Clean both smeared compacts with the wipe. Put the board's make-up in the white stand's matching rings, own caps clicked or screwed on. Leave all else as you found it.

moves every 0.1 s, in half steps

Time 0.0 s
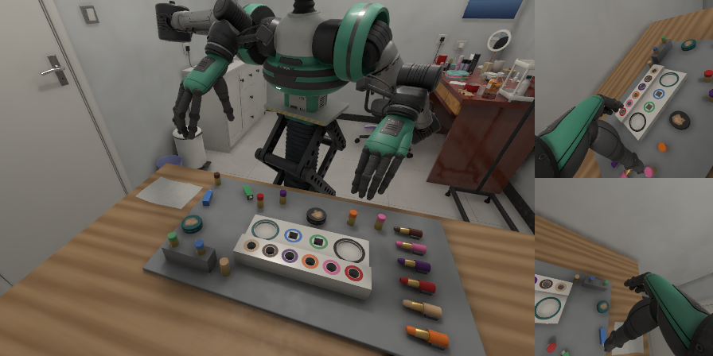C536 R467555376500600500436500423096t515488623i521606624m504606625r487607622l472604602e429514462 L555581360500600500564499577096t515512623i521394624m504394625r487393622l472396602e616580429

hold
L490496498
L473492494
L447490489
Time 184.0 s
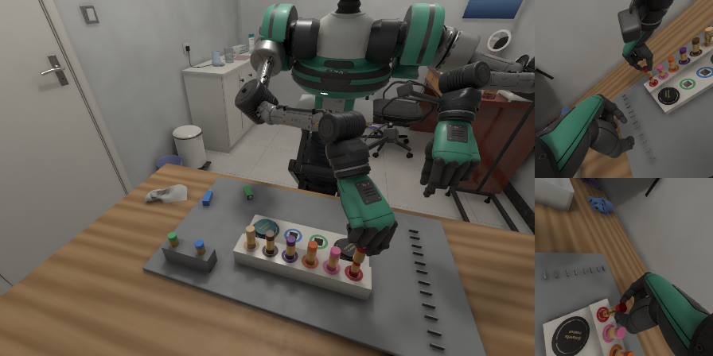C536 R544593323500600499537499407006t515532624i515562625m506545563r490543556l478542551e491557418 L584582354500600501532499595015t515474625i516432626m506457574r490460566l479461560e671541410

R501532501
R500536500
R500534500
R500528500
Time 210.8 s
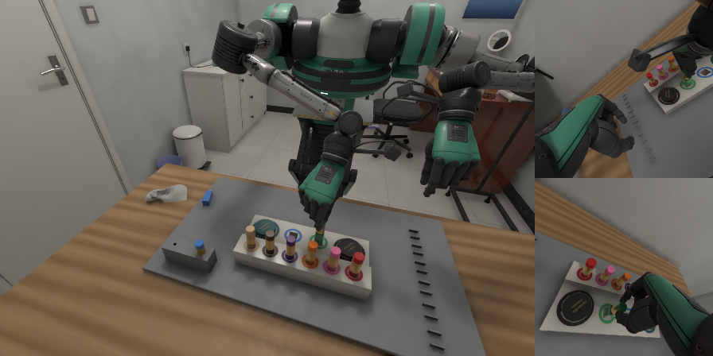C536 R530603348502600498434499425005t514533624i516562625m507545562r490543556l478542551e479523414 L584582354500600501532499595015t515474625i516432626m506457574r490460566l479461560e671541410

R501506501503592500500t502506498i501494498
R501504501503576500500t501500500i500499500
R500504503501552501500t500499500i500501500
Rt500499500i500502500
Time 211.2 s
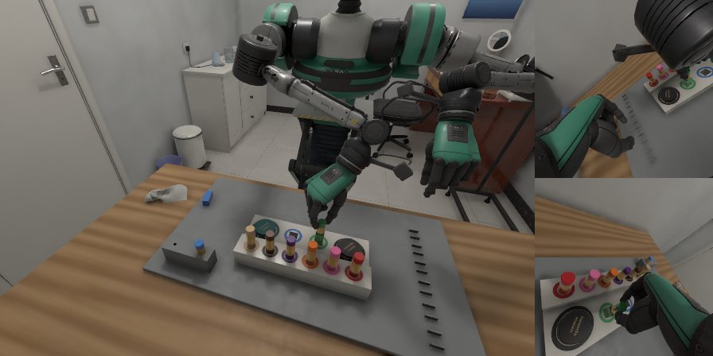C536 R530603348501600499408500462008t514531624i516564625m507545562r490543556l478542551e490529411 L584582354500600501532499595015t515474625i516432626m506457574r490460566l479461560e671541410

R499502501500508500500t500498500i500502500
Rt500497500i500503500
R500500500500488500500t500496500i500504500e489506502
R500500500500464500500i500503500m500499502r500499502l500499501
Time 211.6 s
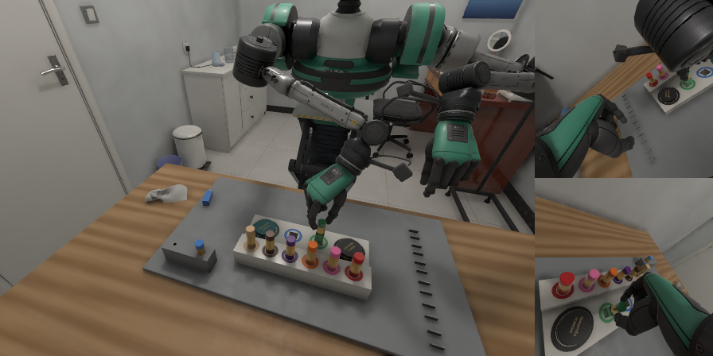C536 R530604348501600499409500458013t514528624i516567625m507545562r490543556l478542551e490530411 L584582354500600501532499595015t515474625i516432626m506457574r490460566l479461560e671541410

R500500500500434500500t500497500m500499507r500498504l500498503
R497498500499408501500m500498507l501498506
R499500501500392500500t501499500m500499507r500499506l500499504e413470529
R499498501500384500500m500500505l500500502
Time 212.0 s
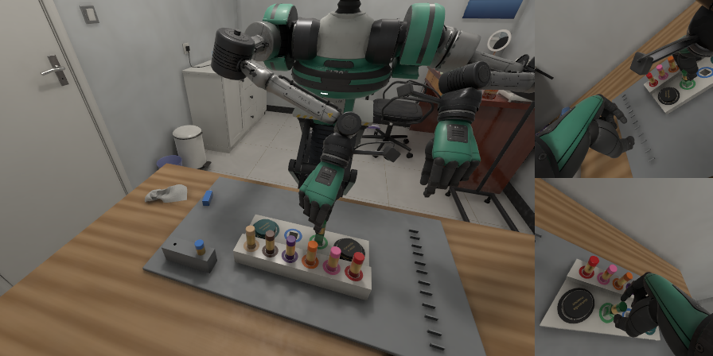C536 R530604348501600499452500412014t515526624i516568625m507543570r490541562l478540556e477527415 L584582354500600501532499595015t515474625i516432626m506457574r490460566l479461560e671541410

R500500503500384500500i499500500r500500504l500500502e420476539
R499498501499384499500m500500502r500500502
R500498500499394499500m500500502r500500502e454478530
R500498500499412499500t500499501r500500502l501500501
